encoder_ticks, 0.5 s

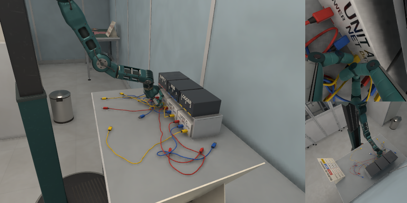R joints 13 17 58 37 -64 32, 580 -54 28, 64 -15 -75, 21 -91 36, 22, tips 0 -15 139, -21 -12 116, -17 10 139. Torso joints 827. Base. Camera -112 -1034 596, 48 77 -42, 85 -52 3
2193,2244,2709,2465,1319,2413,22,0,-15,139,-21,-12,116,-17,10,139,827,0,0,2048

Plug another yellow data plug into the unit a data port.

2193,2239,2715,2467,1332,2407,0,0,-5,133,-4,-2,132,-2,2,130,827,0,0,2048
